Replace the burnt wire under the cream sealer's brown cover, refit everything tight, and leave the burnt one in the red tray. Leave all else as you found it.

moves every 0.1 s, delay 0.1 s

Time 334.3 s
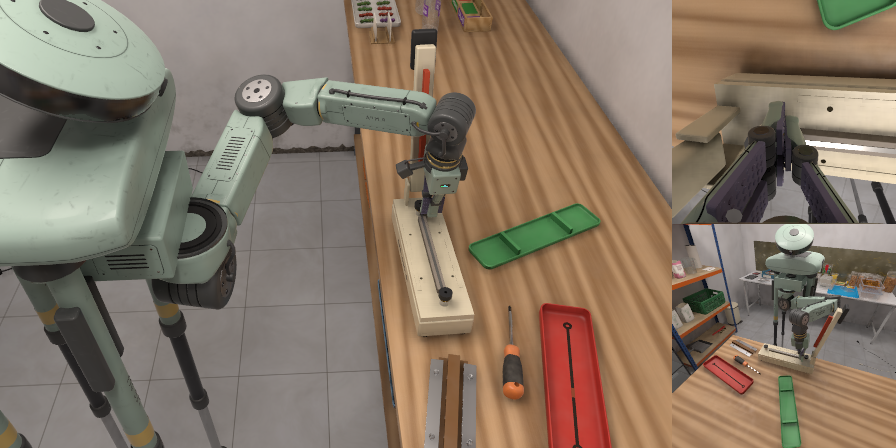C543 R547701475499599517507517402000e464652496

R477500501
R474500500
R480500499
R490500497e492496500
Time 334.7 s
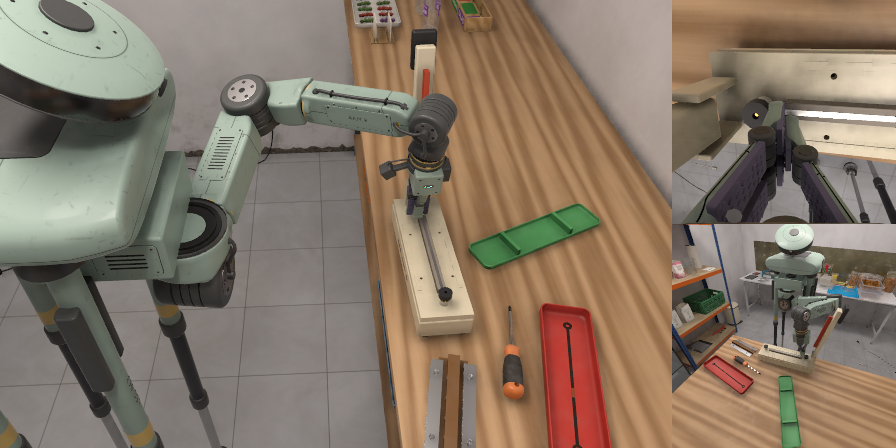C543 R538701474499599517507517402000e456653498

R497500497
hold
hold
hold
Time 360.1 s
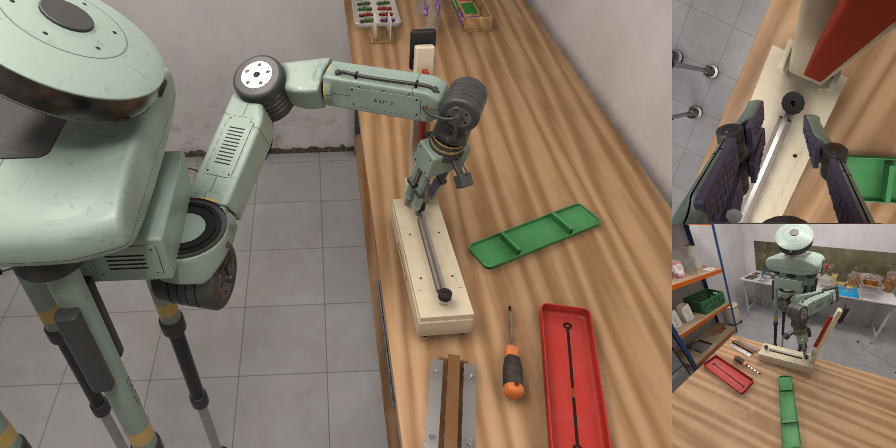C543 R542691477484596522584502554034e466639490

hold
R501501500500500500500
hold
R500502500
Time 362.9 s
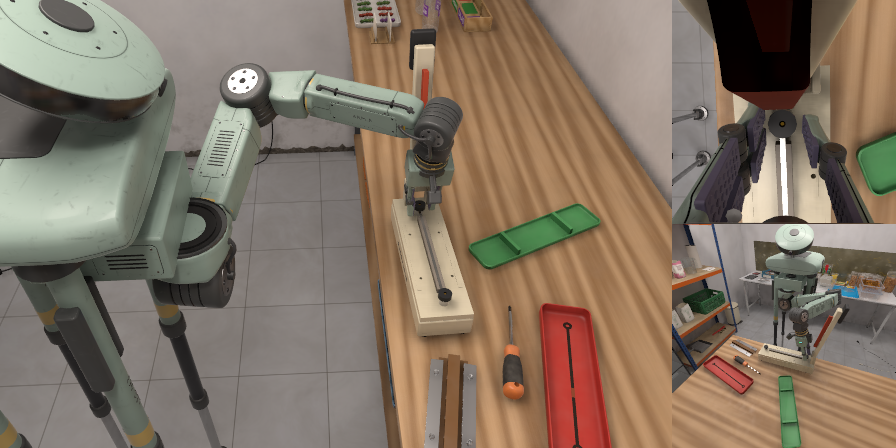C543 R542700479499596528600500503033e459646495

R500500500500489500500
R500500500500479500500e510493495
R501500500500474500500
R501500501500473500500
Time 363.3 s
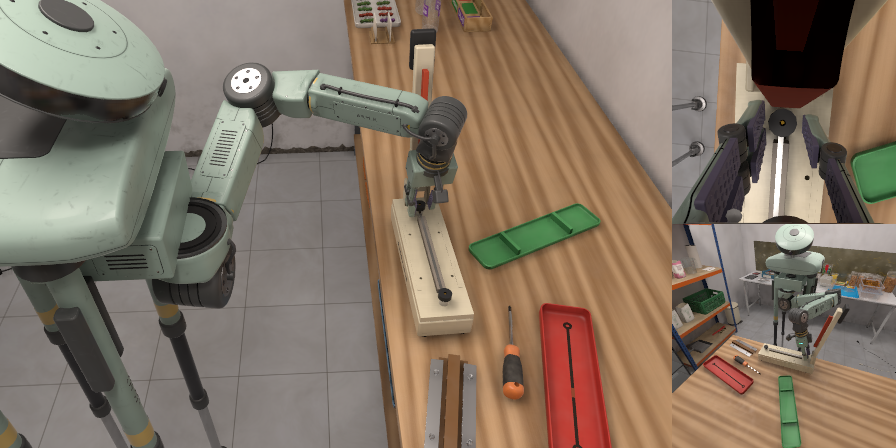C543 R543700479495596527598500519033e461644494

R501500501500473500500
R501500501500475500500e510496495
R501500501500485500500
R501500500500495500480
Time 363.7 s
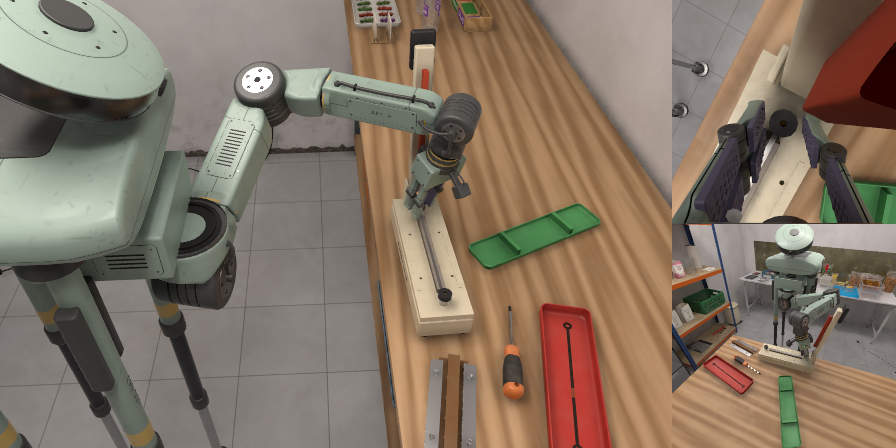C543 R543700480485596523583500556033e466643492

hold
hold
hold
hold
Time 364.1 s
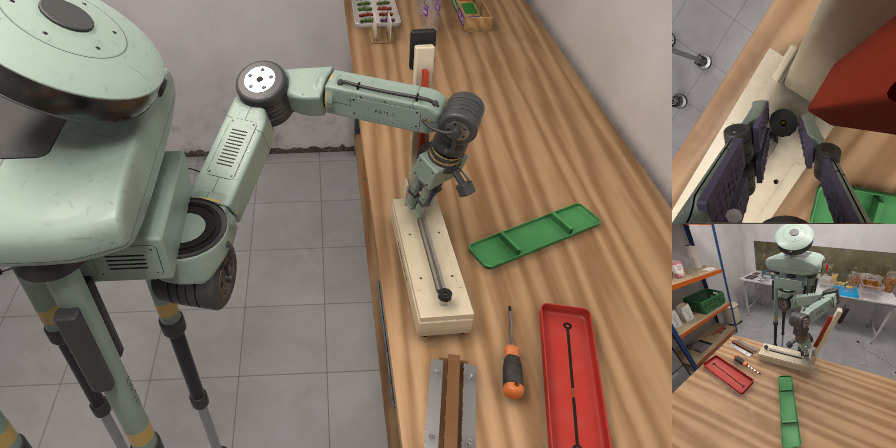C543 R543700480483596522580500559025e466643491

hold
hold
hold
R500501500500502500500
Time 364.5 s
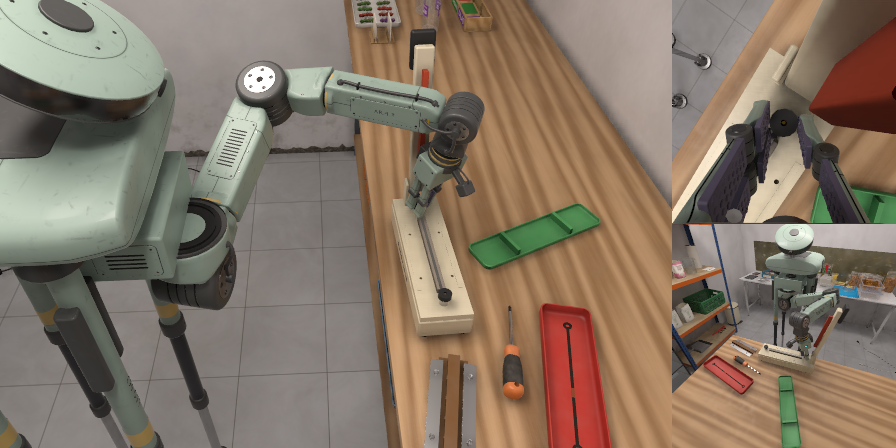C543 R543700480483596522581500559024e466643491

R500501500500511500500
R499501500500522500500
R499500500500527500500e488502504
R500500499500528500500
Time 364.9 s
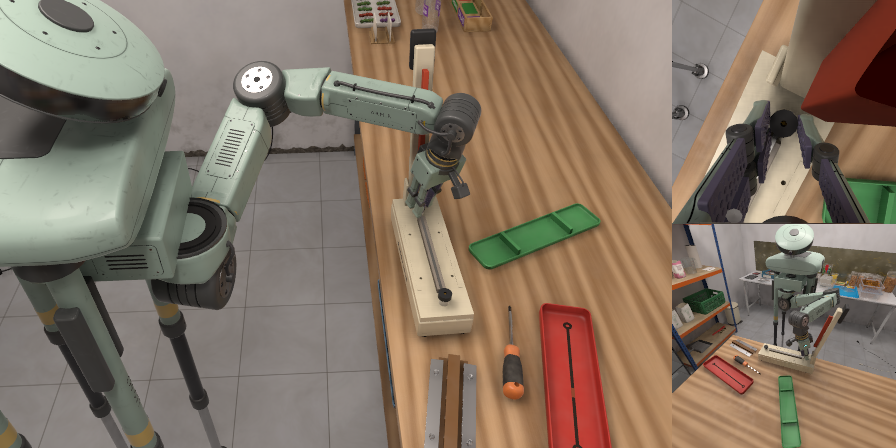C543 R543700480487596525589500546023e465644492

R500500498500528500500
R500500499500526500510
R500500500499517500509
Re496499501
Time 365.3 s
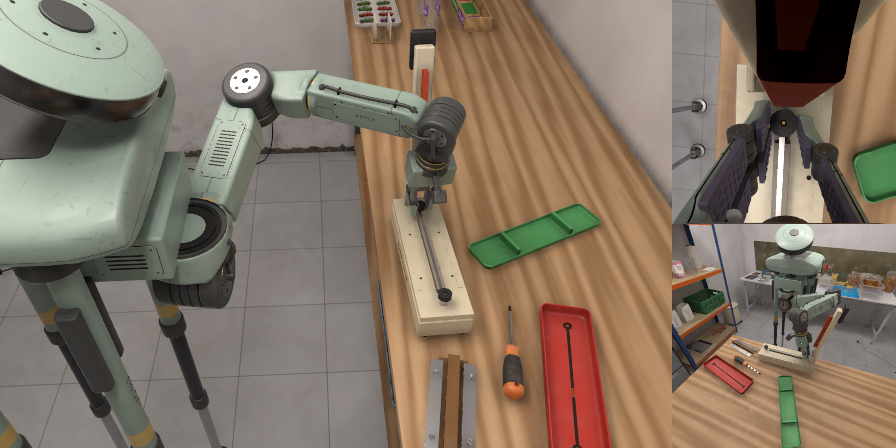C543 R542700479498596528600500508023e459645495

hold
R500500500500499500500
R500501500500489500500
R501500500500479500500
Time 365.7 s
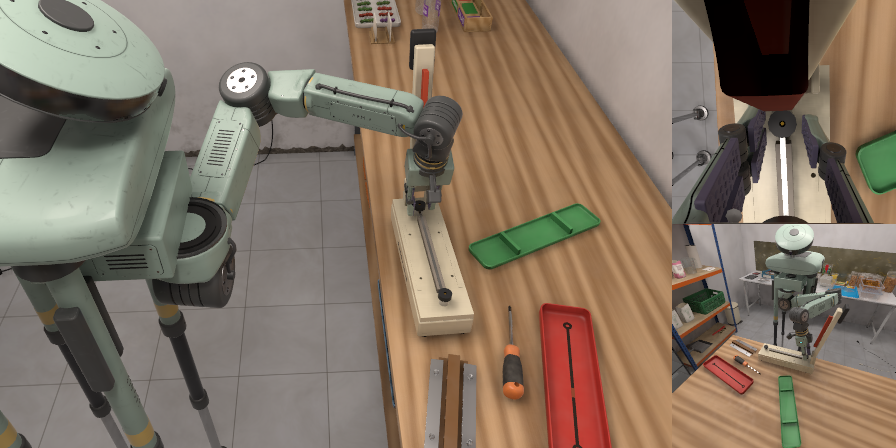C543 R542700479499596527600500506032e459645494

R502500500500474500500
R501500500500473500500e513494494
R501500501500473500500
R501499501500476500500
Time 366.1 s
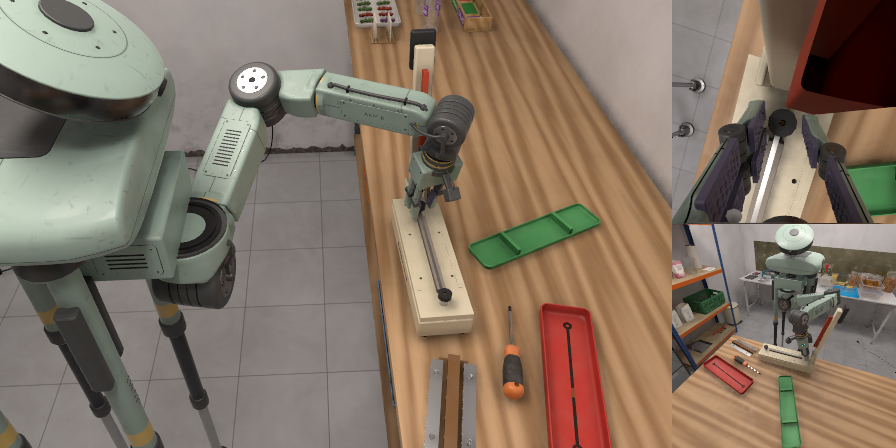C543 R543700479490596525592500539032e464644493

R500500500500485500500
R500500500500495500481
hold
hold
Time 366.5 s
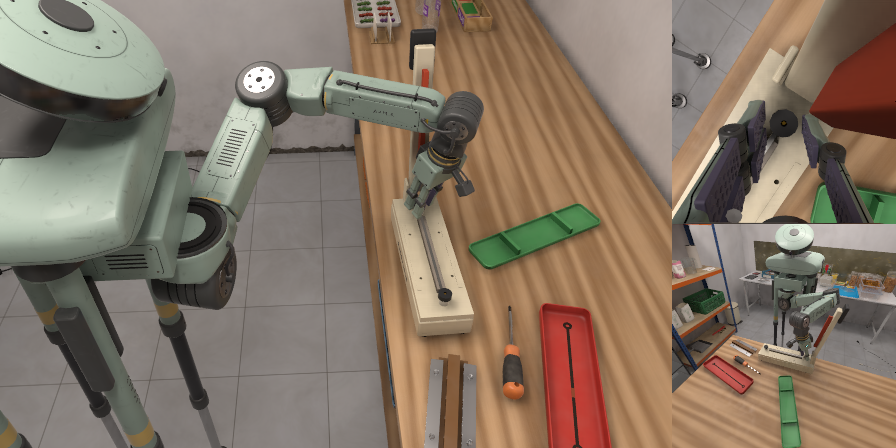C543 R543700480484596522581500559032e466643492

hold
hold
hold
R500500500500502500500
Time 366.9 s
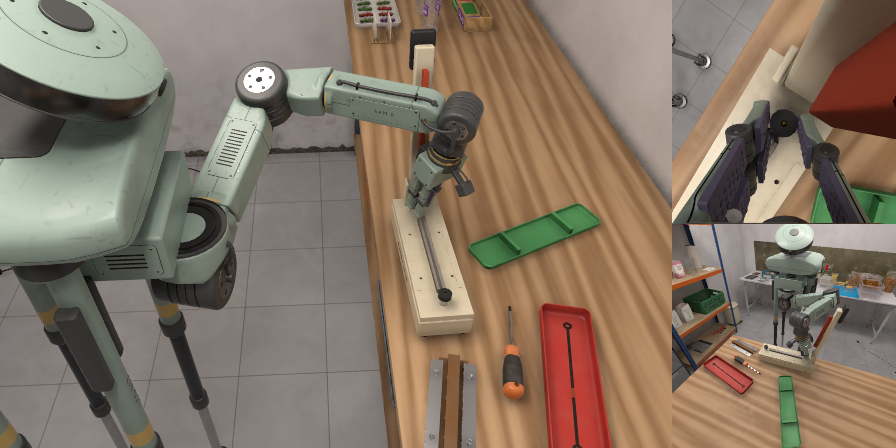C543 R543700480484596522581500559024e466643492

R500500500500511500500
R500500499500522500500e491499502
R500500499500527500500
R500500499500528500500
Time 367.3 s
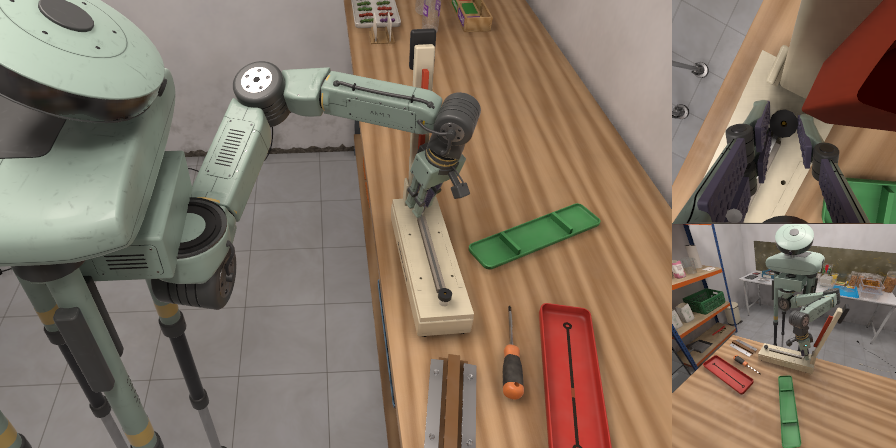C543 R543700480489596525591500541023e463643493

R500500498500528500500
R500500499500526500500
R500500499500517500500
hold
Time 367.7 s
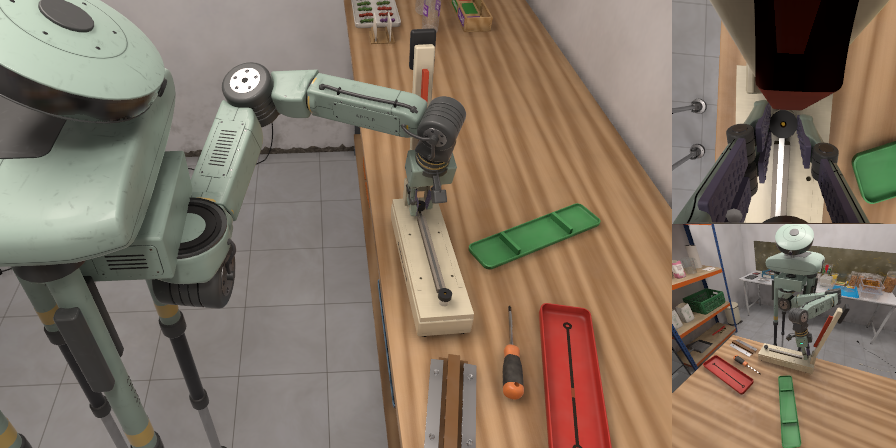C543 R542700479498596528600500508023e459645495

hold
R501500500500501500512
hold
hold
